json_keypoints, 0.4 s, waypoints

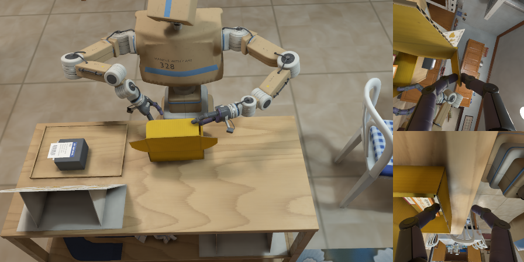R 373 -91 915, 0 50 -86, -100 -1 0, 62, tips 0 -44 147, 0 34 146. L 528 71 1083, 37 -93 7, 30 19 94, 0, tips 0 9 145, 0 -8 146. Base. Camera 1354 117 2163, -59 -3 -81, 1 100 -4
{"right": {"points": [373.1, -151.0, 1018.7, 413.4, -90.4, 914.9, 331.6, -91.1, 914.9], "thumb": [0.0, -44.5, 146.5], "index": [0.0, 33.9, 146.4]}, "left": {"points": [483.4, 182.4, 1074.2, 531.0, 73.2, 1092.0, 525.0, 69.4, 1073.1], "thumb": [0.0, 9.2, 145.3], "index": [0.0, -7.6, 145.8]}, "base": [0.0, 0.0, 0.000]}

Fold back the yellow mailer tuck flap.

{"right": {"points": [380.7, -150.7, 1037.1, 412.9, -90.1, 933.3, 347.3, -90.8, 933.3], "thumb": [0.0, -40.1, 146.1], "index": [0.0, 24.1, 146.4]}, "left": {"points": [483.1, 181.5, 1080.3, 537.8, 75.8, 1109.5, 518.8, 65.3, 1064.7], "thumb": [0.0, 24.3, 145.3], "index": [0.0, -21.7, 146.6]}}
